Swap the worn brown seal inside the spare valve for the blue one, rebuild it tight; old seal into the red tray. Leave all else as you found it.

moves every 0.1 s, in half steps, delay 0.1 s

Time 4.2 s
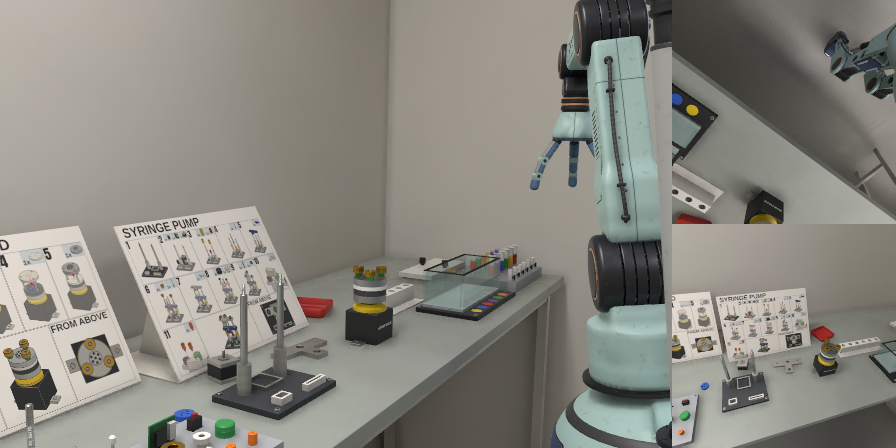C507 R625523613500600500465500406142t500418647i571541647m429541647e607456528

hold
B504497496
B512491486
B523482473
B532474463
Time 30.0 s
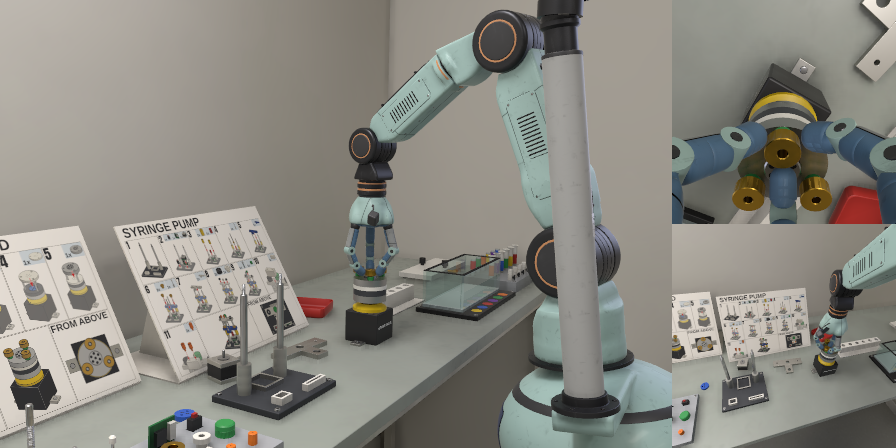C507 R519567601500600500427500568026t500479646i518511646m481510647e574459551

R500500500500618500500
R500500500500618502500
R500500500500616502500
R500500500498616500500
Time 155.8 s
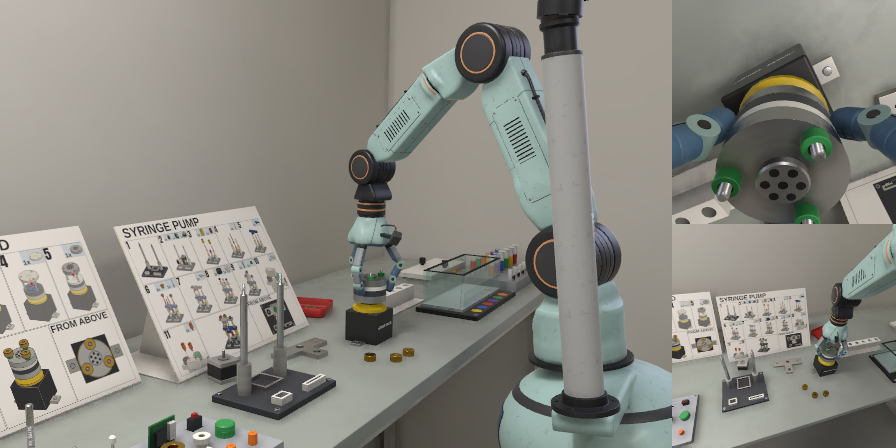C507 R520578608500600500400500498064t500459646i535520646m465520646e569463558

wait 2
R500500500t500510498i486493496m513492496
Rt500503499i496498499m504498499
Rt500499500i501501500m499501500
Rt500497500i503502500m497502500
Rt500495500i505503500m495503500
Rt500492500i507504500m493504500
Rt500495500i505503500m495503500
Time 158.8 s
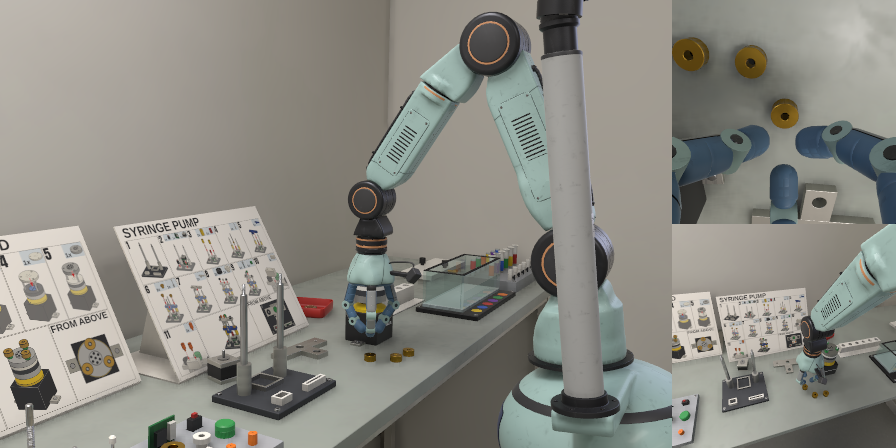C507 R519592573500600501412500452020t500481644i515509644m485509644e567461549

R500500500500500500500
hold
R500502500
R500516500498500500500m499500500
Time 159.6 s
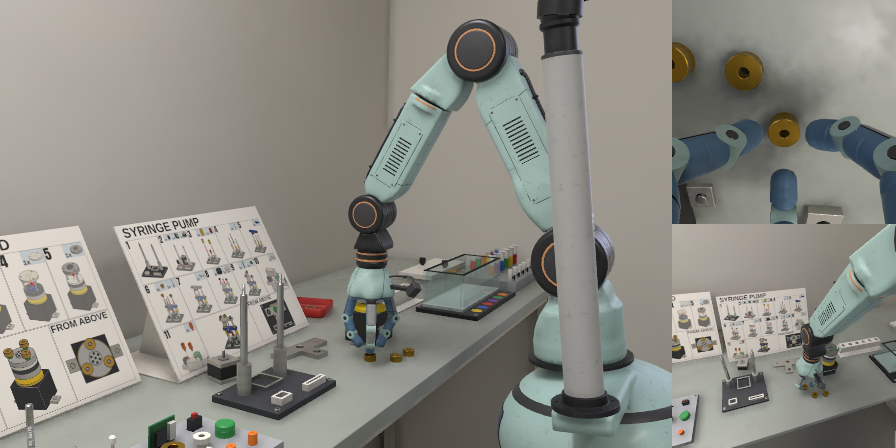C507 R519599573500600500412500452031t500476647i520512647m479512647e561464552

R500524500
R501514498
hold
R500500500
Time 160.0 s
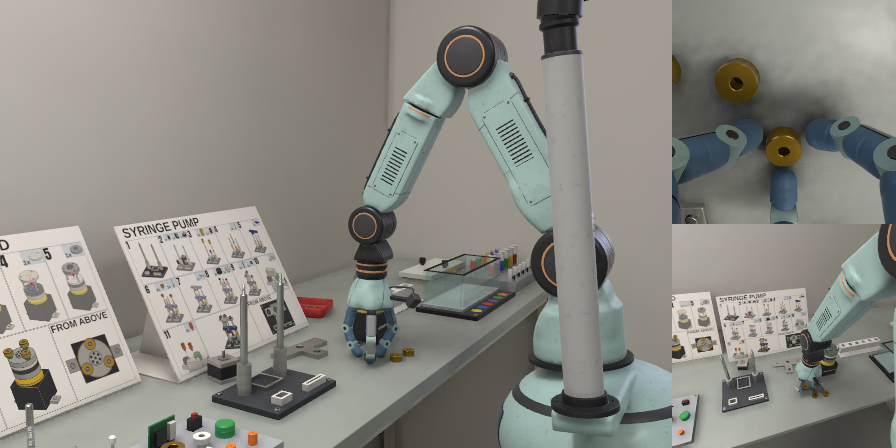C507 R519603573500600500412500452031t500476647i520512647m479512647e559465553

Rt500505500i495497500m505497500
hold
Rt500505500i495497500m505497500
Rt500505500i495497500m505497500
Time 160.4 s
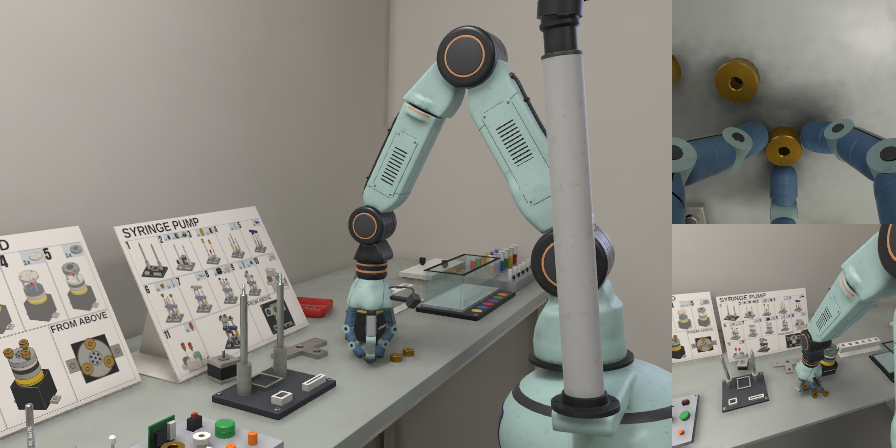C507 R519603573500600500412500452021t500481647i516510647m484509647e559465553

Rt500505500i495497500m505497500
Rt500502499i497498499m502499499
Rt500505497i492495495m508496495
Rt500510495i486492492m513493492
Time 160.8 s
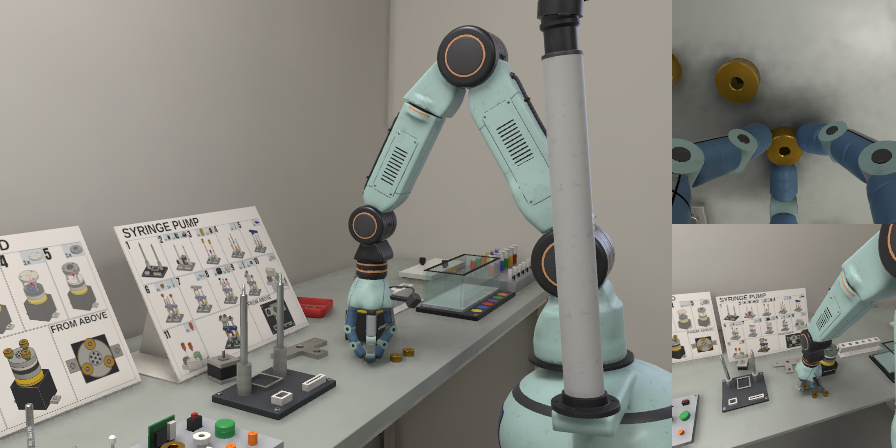C507 R519603573500600500412500452018t500482647i515509648m485508647e559465553

Rt500513494i484490490m516491491
Rt500512494i484491491m515492492
hold
hold
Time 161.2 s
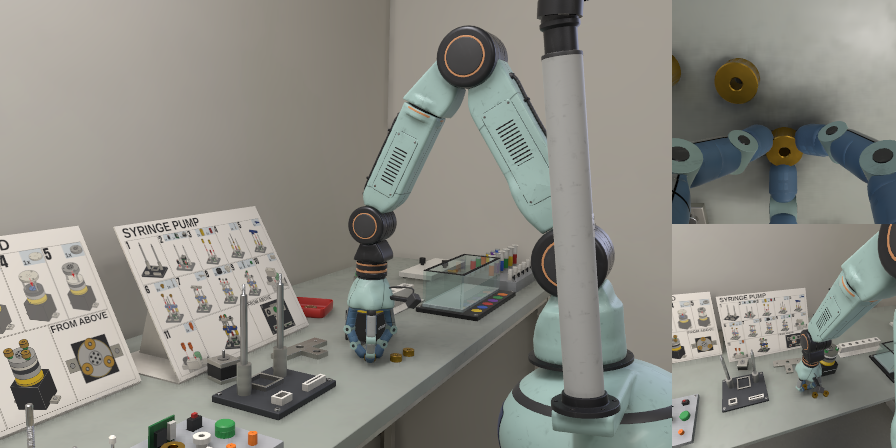C507 R519603573500600500412500452016t500484646i514509647m486507646e559465553

R500478500
R500456500
R500448500
R500452500
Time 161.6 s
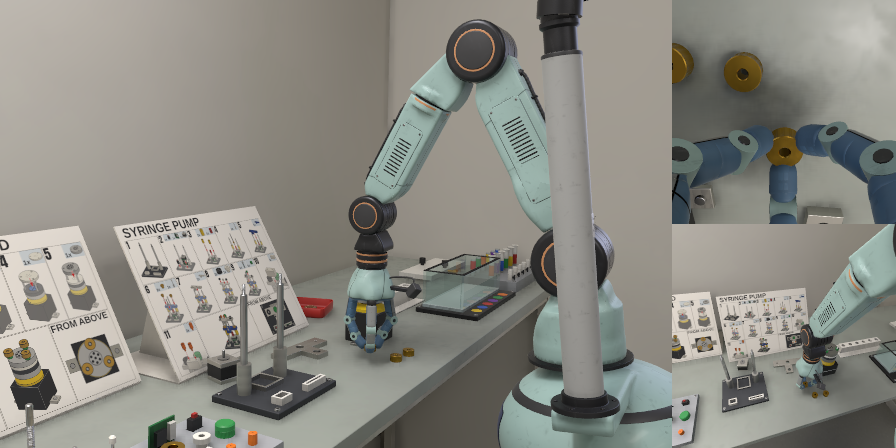C507 R519595573500600500412500452016t500484646i514509647m486507646e565462550

R500470500
R500490500
hold
hold
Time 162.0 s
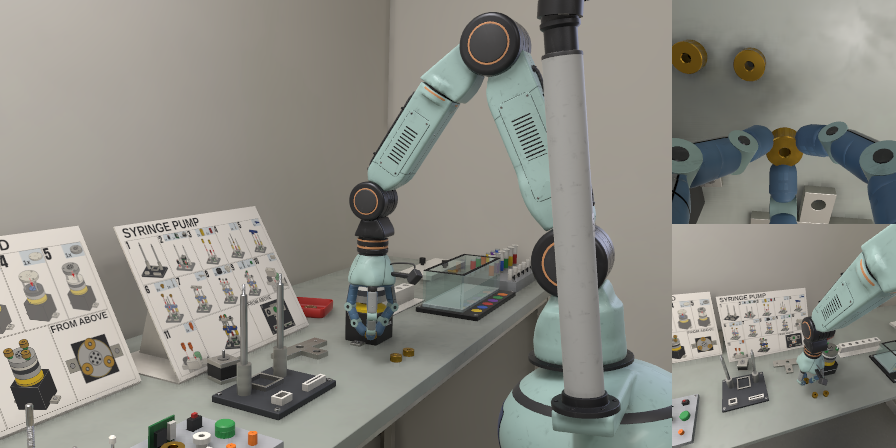C507 R519591573500600500412500452016t500484646i514509647m486507646e568460549

R500476500500496500500
R500448500500488500500
R500422500500466500500
R500406502500440498500
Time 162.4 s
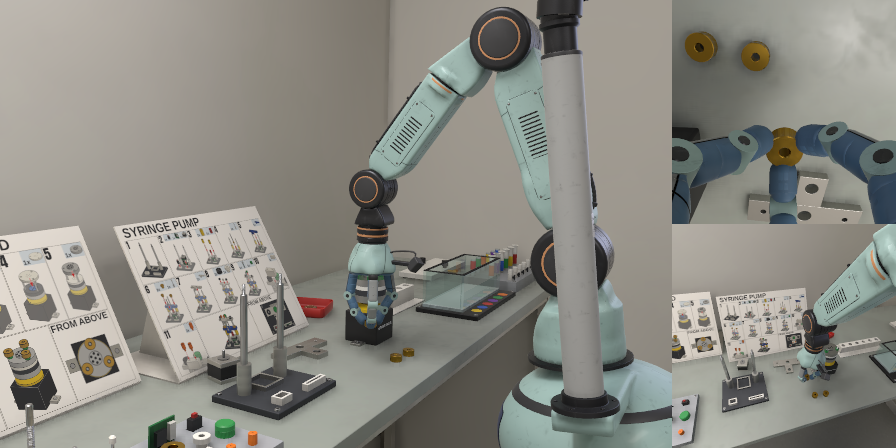C507 R519581573500600500419500441016t500484646i514509647m486507646e575458545

R502398516500422498500i485490490m515494492
R506406533500412500500
R512432563500410500500
R516460589500412498500
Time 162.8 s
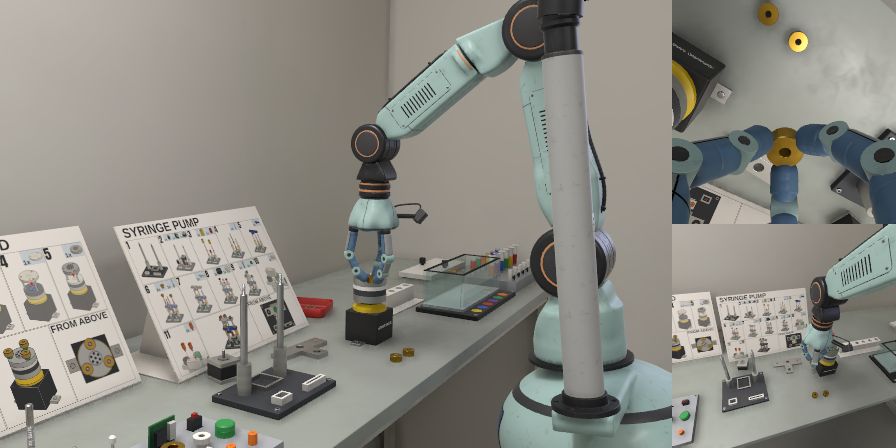C507 R520562581500600500469500405016t500484646i515508646m487508646e584455541

R518486603501420498500
R518498605502426500500
R520502604502426500500
R520508594502432500500
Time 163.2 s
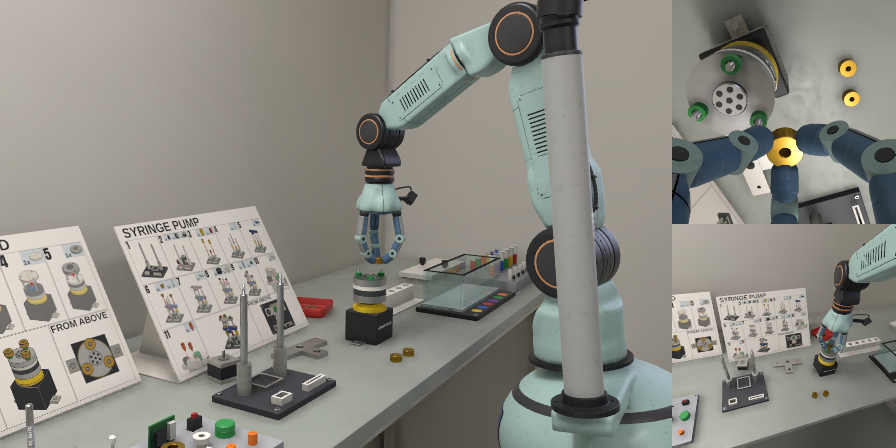C507 R524560603500600499527499404016t500484646i515508646m487508646e579457548

R512522563502448500500
R505532530502468500500
R502524510502486500500
R500508502502496500500
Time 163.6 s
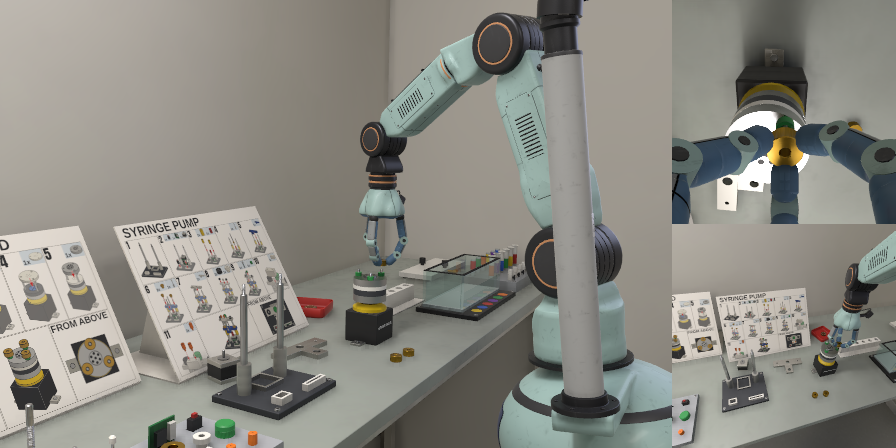C507 R526565612500600499552499415016t500484646i515508646m487508646e575459554

hold
hold
R500502500
R501506498i484491491m514492492
R501508498
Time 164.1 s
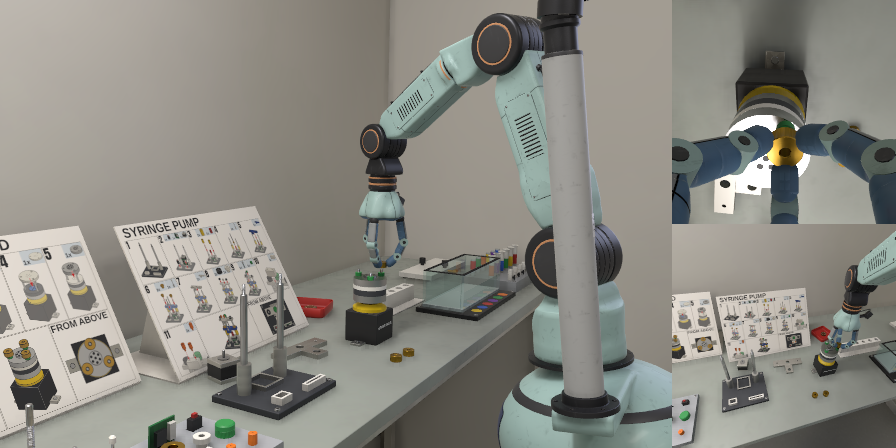C507 R526565612500600500552500415016t500484646i515508646m487508646e575459554

R500508500
R500508500
R500510500
hold
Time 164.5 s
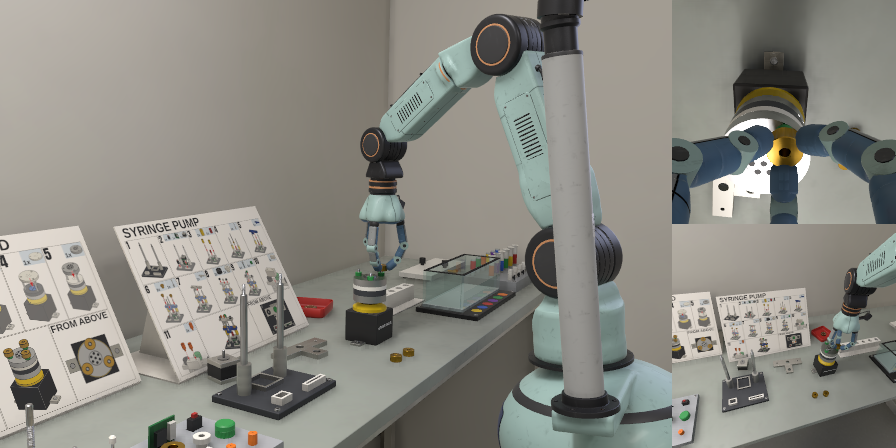C507 R526567611500600500552500415016t500484646i514509646m487508646e574460554

R500498500
hold
hold
hold
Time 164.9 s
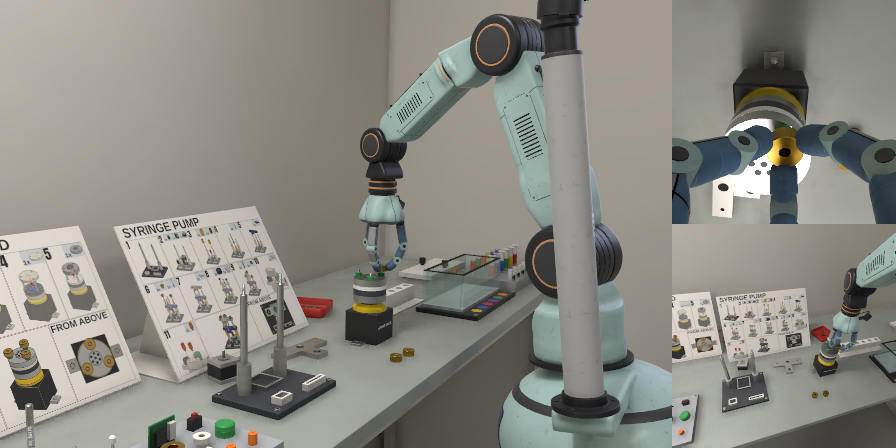C507 R526567611500600500552500415016t500484646i514509646m487508646e575460554

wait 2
R500500500500548500500
R500500500500594502500
R500500500500610502500
R502500500500612500500
